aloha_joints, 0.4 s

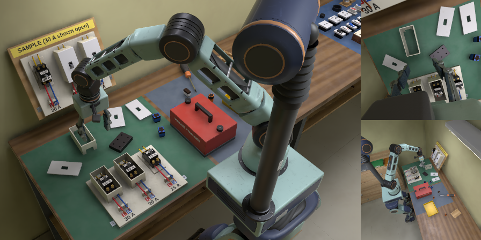R joints -47 39 -15 92 5 45 35, 501 319 931, 14 -1 -99, -4 -100 1, 75. Torso joints 365. Base. Camera -399 664 1920, 55 -44 -71, -62 -79 1
[-0.822, 0.673, -0.257, 1.597, 0.096, 0.787, 0.605, 0.54, 0.365, 0.000, 0.000, 0.000]

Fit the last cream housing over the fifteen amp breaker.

[-0.733, 0.888, -0.241, 1.298, 0.113, 0.841, 0.576, 0.54, 0.365, 0.000, 0.000, 0.000]
